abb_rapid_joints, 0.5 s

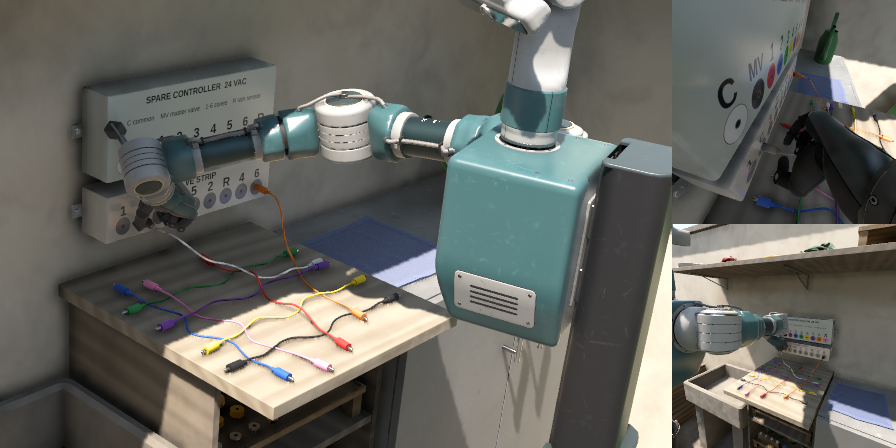R joints 85 12 -101 54 52 -99 161, 716 -158 116, 47 -16 -87, -30 -95 2, 8, tips 15 31 106, 18 64 108, 7 44 65, -10 42 57, -22 41 52. Torso joints 727. Base. Camera -290 1286 864, 39 -84 -38, -89 -45 9
MoveAbsJ [84.5,12.0,-101.5,53.9,51.5,-99.1,161.0], vmax, fine, tool0;
g_MoveTo 8.4;
Set_thumb [15.2,30.6,105.7];
Set_index [18.3,64.0,107.9];
Set_middle [6.6,43.9,64.5];
Set_ring [-9.8,42.3,57.1];
Set_little [-22.0,41.1,51.8];
Set_torso [727.3];
Set_base [0.0,0.0,0.0];

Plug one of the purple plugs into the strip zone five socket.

MoveAbsJ [86.9,27.4,-106.4,88.2,42.8,-86.4,153.4], vmax, fine, tool0;
g_MoveTo 10.2;
Set_thumb [16.9,28.8,106.6];
Set_index [17.3,65.3,107.8];
Set_middle [6.6,43.4,73.5];
Set_ring [-9.7,40.6,64.9];
Set_little [-21.7,39.7,58.1];
Set_base [-0.3,0.0,0.0];
